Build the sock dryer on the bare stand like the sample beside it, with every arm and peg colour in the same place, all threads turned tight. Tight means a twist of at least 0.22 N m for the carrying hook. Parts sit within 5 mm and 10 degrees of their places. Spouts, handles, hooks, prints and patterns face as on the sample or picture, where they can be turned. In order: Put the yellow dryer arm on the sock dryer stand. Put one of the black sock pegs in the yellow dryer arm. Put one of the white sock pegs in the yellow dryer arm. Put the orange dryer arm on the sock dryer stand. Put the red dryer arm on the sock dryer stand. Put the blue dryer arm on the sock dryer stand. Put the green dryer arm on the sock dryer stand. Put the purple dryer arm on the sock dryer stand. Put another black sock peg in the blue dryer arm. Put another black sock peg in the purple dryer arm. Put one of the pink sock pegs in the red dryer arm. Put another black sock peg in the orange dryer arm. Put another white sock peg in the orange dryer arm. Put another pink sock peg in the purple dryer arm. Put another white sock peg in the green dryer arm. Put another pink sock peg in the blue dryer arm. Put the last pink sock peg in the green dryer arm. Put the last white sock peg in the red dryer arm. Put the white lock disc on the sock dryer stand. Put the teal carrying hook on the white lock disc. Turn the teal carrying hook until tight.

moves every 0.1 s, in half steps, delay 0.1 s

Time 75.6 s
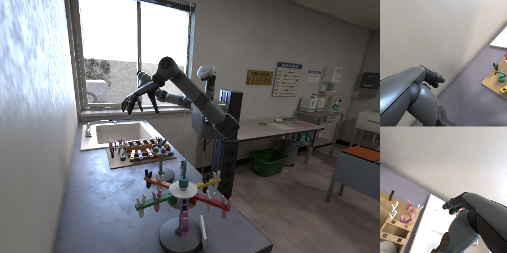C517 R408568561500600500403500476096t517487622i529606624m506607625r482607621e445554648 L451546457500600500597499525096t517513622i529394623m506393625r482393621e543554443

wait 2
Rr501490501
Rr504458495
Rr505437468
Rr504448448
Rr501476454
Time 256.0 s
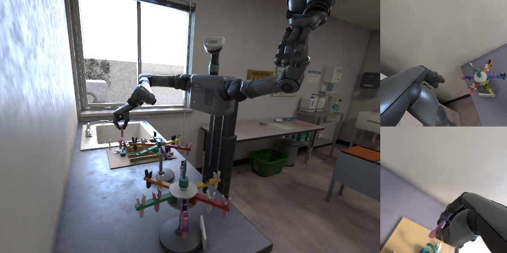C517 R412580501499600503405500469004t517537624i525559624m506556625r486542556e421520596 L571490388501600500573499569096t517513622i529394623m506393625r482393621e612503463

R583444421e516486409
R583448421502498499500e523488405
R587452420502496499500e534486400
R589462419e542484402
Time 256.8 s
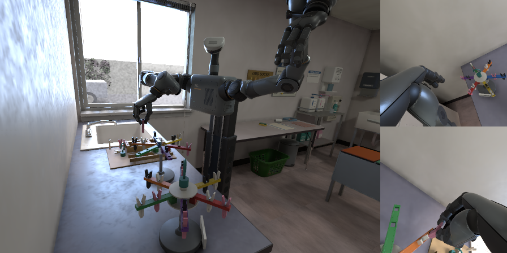C517 R450560464498600505406500465004t517537624i525559624m506556625r486542556e437514554 L571490388501600500573499569096t517513622i529394623m506393625r482393621e612503463

R593500414500496500500e591494420
R592506417e603500425
R587512420498498501500e611500436
R573526431498496501500e607494450
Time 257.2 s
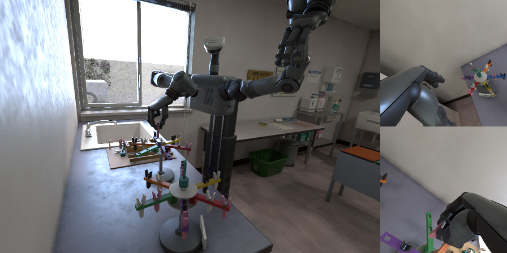C517 R470560445498600506407500464004t517537624i525559624m506556625r486542556e458513535 L571490388501600501573499569096t517513622i529394623m506393625r482393621e612503463

R551540454e582498467
R524532477e545502484
R503512492498500501500e514502497
hold
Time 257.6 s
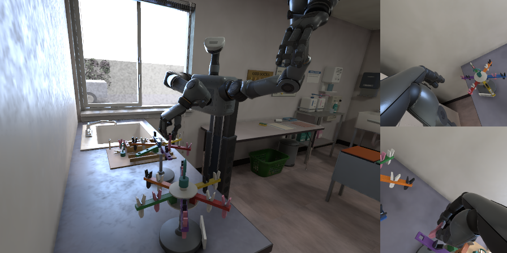C517 R483567434497600506407500462004t517537624i525559624m506556625r486542556e476513528 L572491388500600501573499569096t517513622i529394623m506393625r482393621e612503463

hold
hold
hold
R498500501
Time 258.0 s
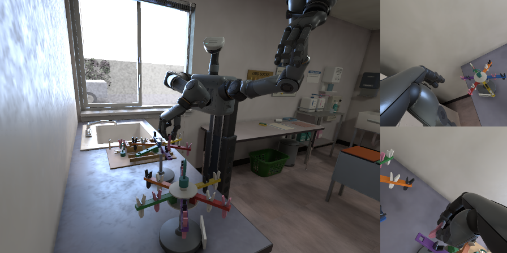C517 R482567434497600506407499462004t517537624i525559624m506556625r486542556e477513528 L571490388501600500573499569096t517513622i529394623m506393625r482393621e612503463

R495500503 L501500502 B500500502
R489500505500502500500 L506498504 B500500507
R490498507 L515498503500498500500 B500500512
R492498506500502500500 L527500504500496500500 B500500517
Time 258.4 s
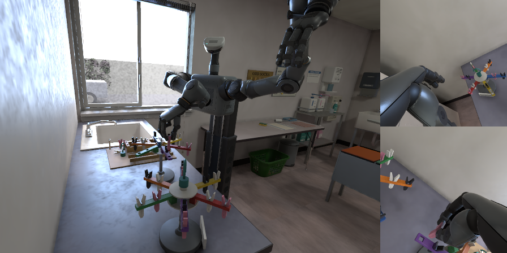C517 R482567434497600506407499462004t517537624i525559624m506556625r486542556e476513527 L573490388500600500572499569096t517513622i529394623m506393625r482393621e613503463

R488500508500504500500 L530502505500496500500 B500500519
R482500509500504500500 L522500504500496500500 B500500520
R472498512500506500500 L510500502 B500500519
R467498515500506500500 L498498501 B500500517
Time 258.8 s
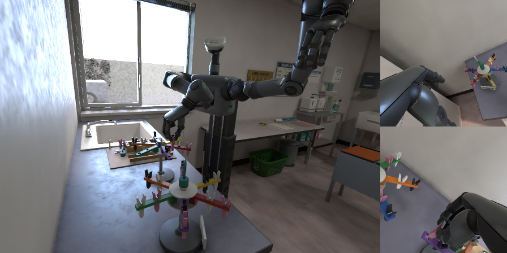C517 R487567432497600505409499459004t517537624i525559624m506556625r486542556e475513524 L589490391500600500566500575096t517513622i529394623m506393625r482393621e619506466

R465500515500506500500 L489498501 B500500513
R469500514502506499500 L483498497500502500500 B500500509
R474500511502506499500 L479500495500504500500
R479500508500504500500 L478500496500504500500
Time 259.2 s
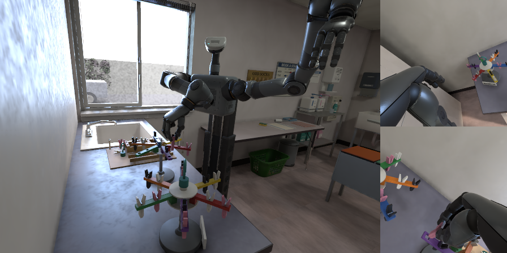C517 R486567433497600506408500460004t517537624i525559624m506556625r486542556e471513523 L595490392500600501563499578096t517513622i529394623m506393625r482393621e624506470

R486500507 L480500497
R489498505500502500500 L486498498500502500500
R493498504 L491498500
hold
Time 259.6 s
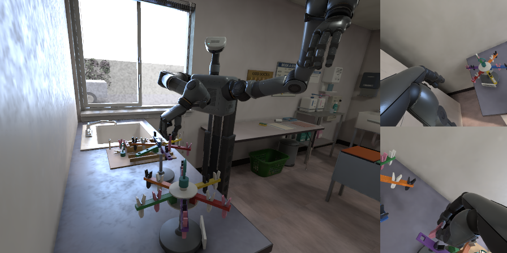C517 R482567434497600506408500462004t517537624i525559624m506556625r486542556e468513524 L591490391501600501565499576096t517513622i529394623m506393625r482393621e624503470

hold
R500502500
R503514496502492499500
R504526495503484496500
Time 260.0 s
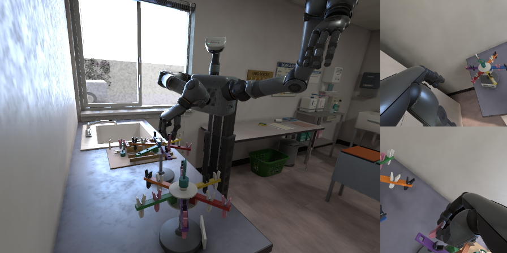C517 R482567434497600506407500462004t517537624i525559624m506556625r486542556e468513524 L591490391500600501565499576096t517513622i529394623m506393625r482393621e624503470

R504530495503482496500
R504524495501486497500
R503514496500492500500
hold
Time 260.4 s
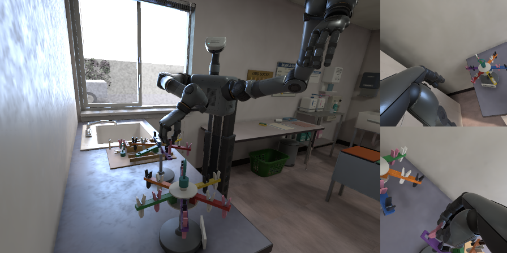C517 R483573433499600508412503452004t517537624i525559624m506556625r486542556e467516524 L591490391500600501565499576096t517513622i529394623m506393625r482393621e624503470

hold
hold
R499504503501498497500
R499508503
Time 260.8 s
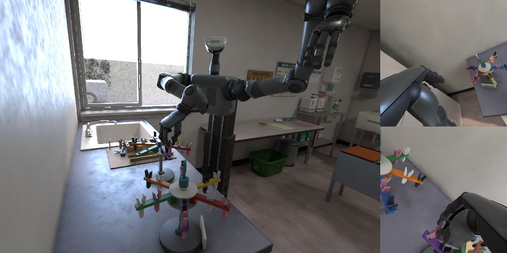C517 R483573433498600508413502450004t517537624i525559624m506556625r486542556e467516524 L591490391500600501565499576096t517513622i529394623m506393625r482393621e624503470

R498508501
R500508500
R500510500
R500508500
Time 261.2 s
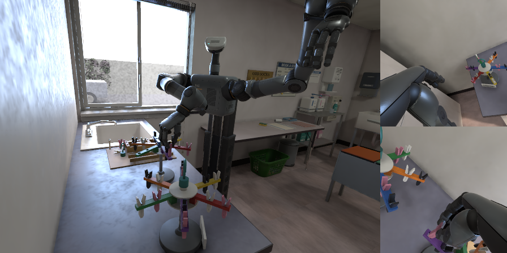C517 R483575433499600508414503450004t517537624i525559624m506556625r486542556e466517524 L591490391500600501565499576096t517513622i529394623m506393625r482393621e624503470

R501506502
R499502503
hold
hold
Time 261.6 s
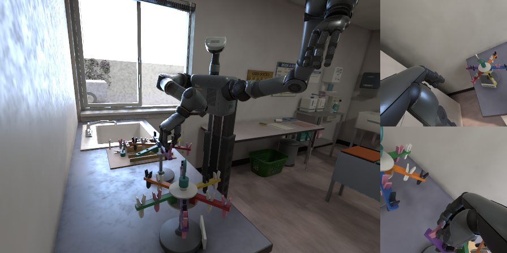C517 R483576433499600508414503450004t517537624i525559624m506556625r486542556e466518524 L591490391500600501565499576096t517513622i529394623m506393625r482393621e624503470

R500508500500498500500
R500516500501498502500
R498524501
R498528501t501511496m500492496r500501500
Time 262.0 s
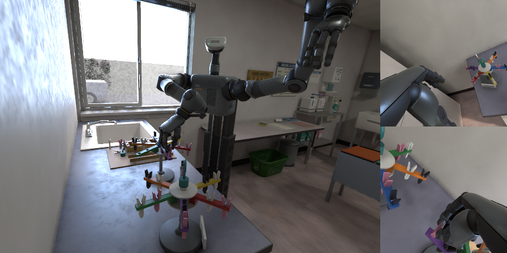C517 R483579433498600508414503449004t517537624i525559624m506556625r486542556e466518524 L591490391500600501565499576096t517513622i529394623m506393625r482393621e624503470

R501528502
R501524502
R499514503
R498508501
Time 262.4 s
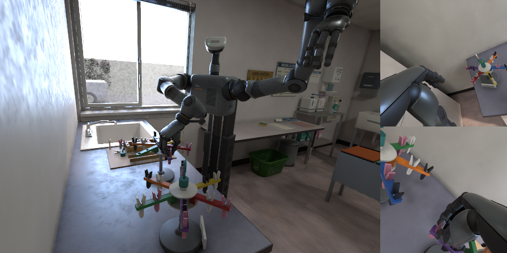C517 R483585433498600509414503449004t517536624i525559624m506556625r486543556e467522524 L591490391500600501565499576096t517513622i529394623m506393625r482393621e624503470

hold
hold
hold
Rt500506498i500498499m500496498
R500500500t500500501i500499500m500499500
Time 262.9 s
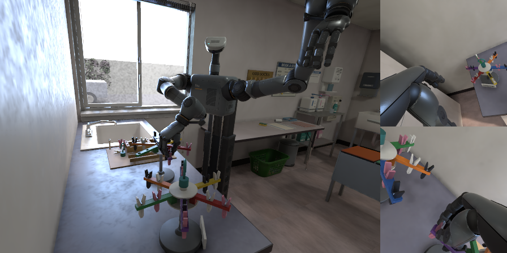C517 R483585433498600508414503449004t517536624i525559624m506556625r486543556e467522524 L591490391500600501565499576096t517513622i529394623m506393625r482393621e624503470

Rt500499500i500501500m500501500
R501496502t500499500i500502500m500502500
R501474502t500499499i500503500m500503500e497480499
R495450503t500498500i500503500m500503500e490468503
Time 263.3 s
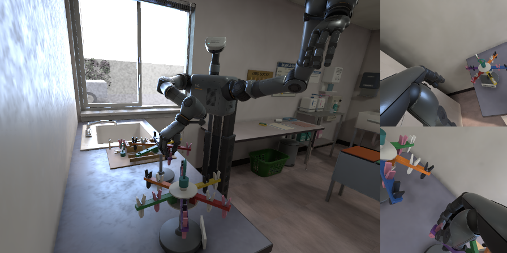C517 R483584434498600509414503449008t517534624i525560624m506558625r486543556e467522524 L591490391500600501565499576096t517513622i529394623m506393625r482393621e624503470

R480442519t500493499i501507500m500508499r500498504e467466515
R460446541500502500500t500494500i500505500r500497506e440466528
R435466562501504502500i500503500r500497507
R415484579503504501500r500499506
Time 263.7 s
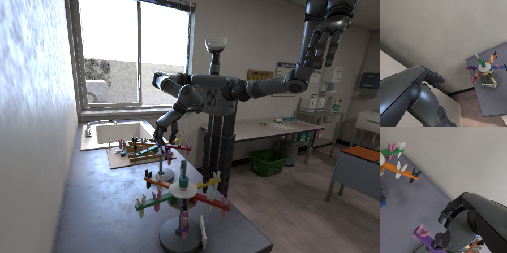C517 R477573439498600508414502450021t517529623i525566624m506565624r487541561e459515528 L591490391500600501565499576096t517513622i529394623m506393625r482393621e624503470

R408494588502506499500r500500504
R408496588502506499500e414486582
R409500589503506501500r500500501e425486586
R410502588r500500501e434492590
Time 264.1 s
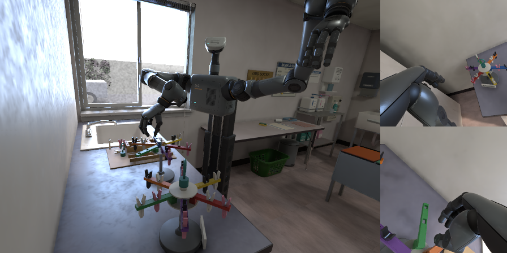C517 R457571458498600509412502453022t516528624i525566624m506566624r487540566e439512543 L590490391500600501565499576096t517513622i529394623m506393625r482393621e624503470

R409508589503504501500e440494598
R409514587502506499500e453496593
R409522587502506499500e461500596
R409526587501506502500e468502600
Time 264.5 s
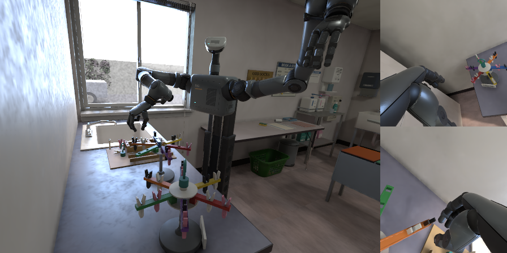C517 R437573478498600509410502457022t516528624i525566624m506566624r487540567e425510564 L591490391500600501565499576096t517513622i529394623m506393625r482393621e624503470

R413532585501506502500e478500594
R415538584
R415540584501504502500
R416540581501506502500
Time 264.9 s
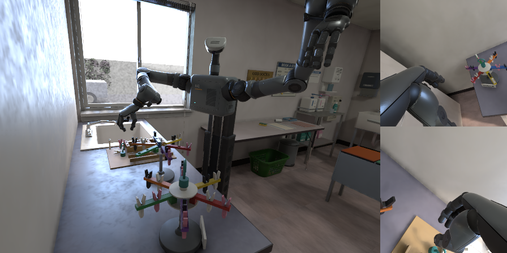C517 R418581497498599510409502460022t516528624i525566624m506566624r487540567e420511586 L591490391500600501565499576096t517513622i529394623m506393625r482393621e624503471

R412542583501506502500e503500577
R414542582501504502500e508496572
R417542583501504502500e511496566
R415542584500506500500
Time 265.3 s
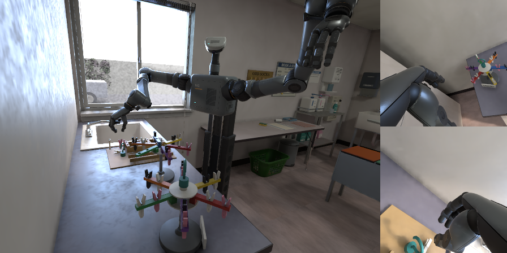C517 R399590515497599511407501463022t517528624i525566624m506566624r487540567e420511603 L591490391500600501565499576096t517513622i529394623m506393625r482393621e624503470

R417538579500506500500
R420540577501506502500
R435540562
R452542547501502502500
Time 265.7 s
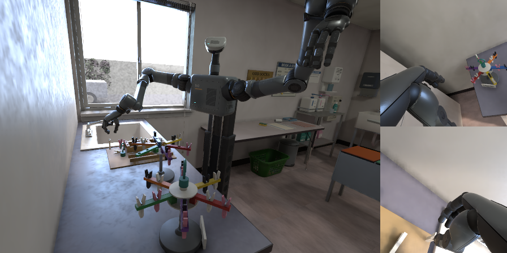C517 R381599533497599511406501467022t516528624i525566624m506566624r487540567e423512615 L591490392500600501565499576096t517513622i529394623m506393625r482393621e624503470

R472542525
R489540510500502500500
R498524501
R502508499
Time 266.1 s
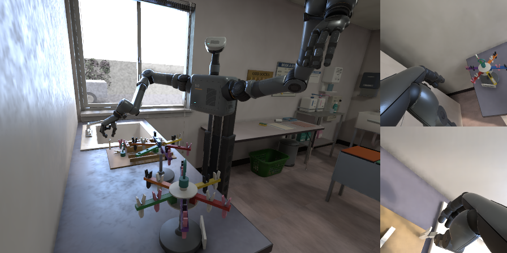C517 R376608538497599512405501468022t517528624i525566624m506566624r487540567e423515616 L591490391500600501565499576096t517513622i529394623m506393625r482393621e624503470

hold
hold
R501510502
R500522500e497504495
